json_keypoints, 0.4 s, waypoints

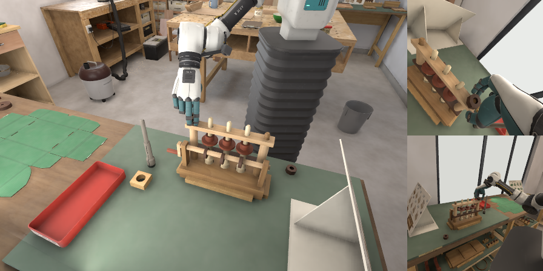R 503 -463 233, -1 -1 -100, 100 -4 -1, 42, tips 15 18 124, 23 76 126, 6 75 126, -10 40 66, -22 40 59. Base. Camera 1037 -431 607, -76 0 -65, -1 100 1
{"arm": {"points": [504.3, -461.2, 353.1, 472.4, -461.4, 233.3, 534.4, -463.6, 232.9], "thumb": [14.8, 18.4, 124.3], "index": [23.5, 75.6, 125.6], "middle": [6.1, 75.4, 125.5], "ring": [-9.8, 40.3, 66.1], "little": [-21.8, 39.6, 59.2]}, "base": [0.0, 0.0, 0.000]}

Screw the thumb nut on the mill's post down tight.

{"arm": {"points": [505.5, -464.3, 355.4, 482.1, -485.8, 235.6, 527.6, -443.7, 235.2], "thumb": [14.8, 18.6, 124.3], "index": [23.3, 75.7, 125.6], "middle": [6.1, 75.3, 125.5], "ring": [-9.9, 40.4, 65.8], "little": [-20.7, 38.6, 59.9]}, "base": [-0.1, 0.0, -0.001]}
